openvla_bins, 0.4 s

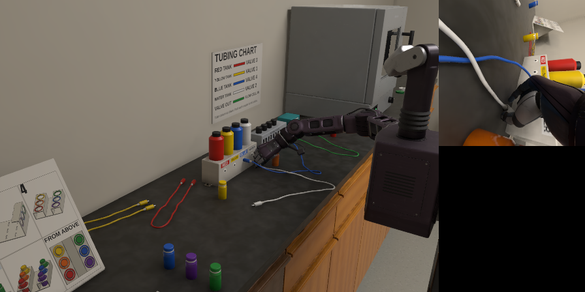R 156 74 1637, -41 61 68, -73 23 -64, 12, tips 13 22 104, 13 56 105, 5 36 62, -8 34 55, -18 33 50. Base. Camera 653, 1 -94 -35

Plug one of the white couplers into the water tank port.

127 129 126 127 120 123 36 128 128 128 128 128 128 128 128 128 128 128 128 128 128 128 128 128 128
